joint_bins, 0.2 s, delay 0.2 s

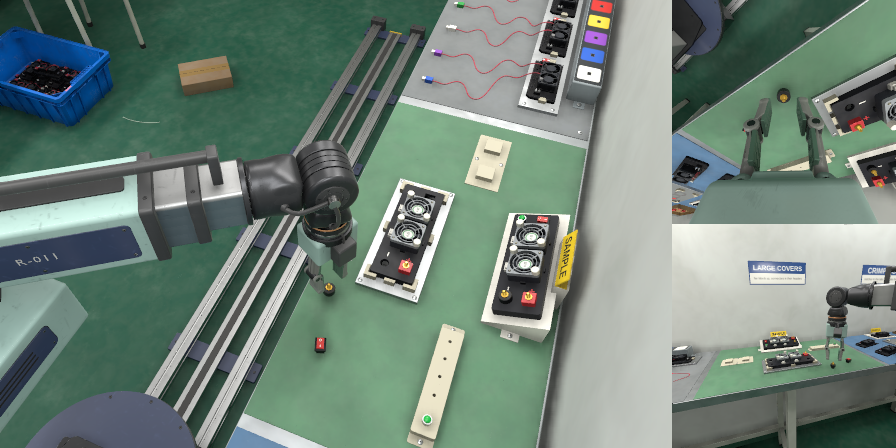R joints 55 89 31 31 0 -89 65, 352 -425 56, 0 0 -100, 87 -50 0, 33. Torso joints 601. Base. Camera -75 -612 796, 56 23 -79, 37 -93 0

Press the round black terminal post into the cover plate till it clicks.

128 123 128 128 128 134 128 88 128 128 128 128
